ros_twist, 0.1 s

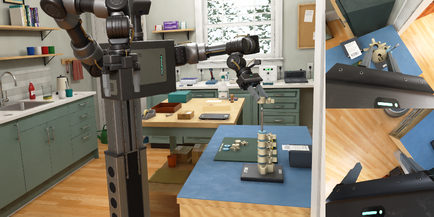R 481 -412 430, 0 0 -100, 0 100 0, 110. L 597 241 326, 70 -11 -71, -14 -99 1, 39. Base. Camera 1450 -1097 577, -74 65 -18, 67 74 -5

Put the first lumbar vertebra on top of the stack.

right_twist: {linear: {x: 0.000, y: 0.000, z: 0.000}, angular: {x: 0.00, y: 0.00, z: 0.00}}
right_gripper: {position: 0.110}
left_twist: {linear: {x: 0.108, y: -0.150, z: 0.020}, angular: {x: 0.04, y: -0.01, z: 0.32}}
left_gripper: {position: 0.029}
cmd_vel: {linear: {x: 0.000, y: 0.000}, angular: {z: 0.00}}
